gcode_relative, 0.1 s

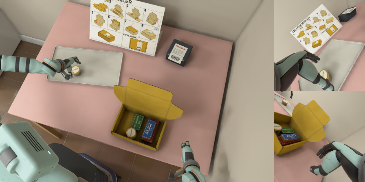R 427 -450 963, 15 7 -99, 90 40 16, 35, tips 13 16 104, 17 63 105, 3 63 105. L 550 233 914, 2 -12 -99, -99 -14 -1, 78, tips 13 6 105, 18 -85 106, 3 -84 105. Base. Camera 186 -351 2080, 33 19 -93, 49 -87 0

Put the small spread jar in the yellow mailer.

T1 G91 G1 X0.1 Y0.3 Z0.1 A0.0 B0.0 C0.0 S35.0
T2 G91 G1 X7.7 Y13.0 Z0.2 A-0.5 B0.3 C2.3 S77.7
